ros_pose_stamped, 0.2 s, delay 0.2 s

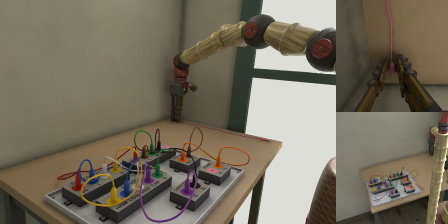R 866 -189 23, 8 -6 -99, -15 99 -7, 22. Camera 107 736 316, 65 -73 -22, -74 -67 6
pose: {position: {x: 0.8664, y: -0.1890, z: 0.0228}, orientation: {x: -0.076, y: 0.996, z: -0.034, w: 0.038}}
gripper: {position: 0.0218}

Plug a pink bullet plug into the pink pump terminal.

pose: {position: {x: 0.8658, y: -0.1896, z: 0.0190}, orientation: {x: -0.076, y: 0.996, z: -0.033, w: 0.037}}
gripper: {position: 0.0000}
